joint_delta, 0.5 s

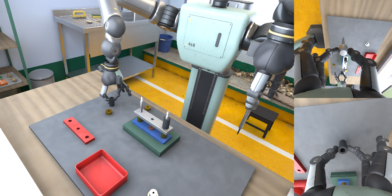R joints 118 40 -127 113 -66 13 -15, 490 -230 50, 0 -1 -100, -99 11 0, 20, tips 0 -20 145, 23 87 141, 0 17 147, -23 87 140. L joints 152 33 -140 98 -76 46 -48, 514 289 296, 0 -1 -100, 99 -10 1, 20, tips 0 21 145, 23 -78 145, 0 -17 146, -23 -78 145. Torso joints 674. Base. Camera 997 300 532, -70 -47 -54, -60 80 8

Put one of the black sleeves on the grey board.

R499500500500501499500502t500499500i500500500m500501500r500501500 L500500500500500501499485t500487495i500499500m500520491r500499500 B500500500
